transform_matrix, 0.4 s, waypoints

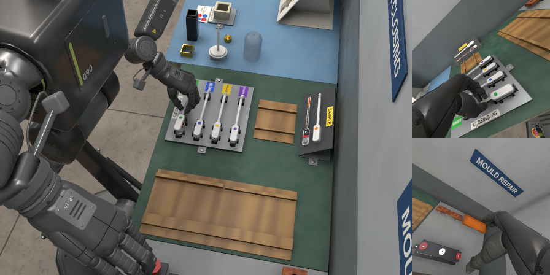R 310 -383 494, 0 0 -100, 100 0 0, 96, tips 15 -12 123, 21 106 124, 4 106 125, -13 107 122, -28 104 102. L 147 236 40, 6 -1 -100, -98 -20 -6, 4, tips 14 -36 124, 23 -55 125, 6 -56 125, -10 -42 58, -21 -41 53. Base. Camera 532 -590 1102, -22 56 -80, 93 36 0
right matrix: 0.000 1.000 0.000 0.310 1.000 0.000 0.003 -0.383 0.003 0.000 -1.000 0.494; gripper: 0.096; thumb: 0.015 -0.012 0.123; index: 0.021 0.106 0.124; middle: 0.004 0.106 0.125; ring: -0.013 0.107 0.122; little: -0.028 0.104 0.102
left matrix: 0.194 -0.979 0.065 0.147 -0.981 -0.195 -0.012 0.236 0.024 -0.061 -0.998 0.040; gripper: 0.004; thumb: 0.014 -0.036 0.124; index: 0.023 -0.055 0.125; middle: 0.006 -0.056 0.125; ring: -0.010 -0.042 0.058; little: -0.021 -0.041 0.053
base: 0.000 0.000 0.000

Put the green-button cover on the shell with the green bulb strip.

right matrix: 0.000 1.000 -0.002 0.310 1.000 0.000 0.003 -0.383 0.003 -0.002 -1.000 0.494
left matrix: 0.244 -0.965 0.094 0.147 -0.969 -0.246 -0.006 0.235 0.029 -0.089 -0.996 0.031; gripper: 0.000; thumb: 0.014 -0.041 0.123; index: 0.022 -0.052 0.124; middle: 0.006 -0.053 0.124
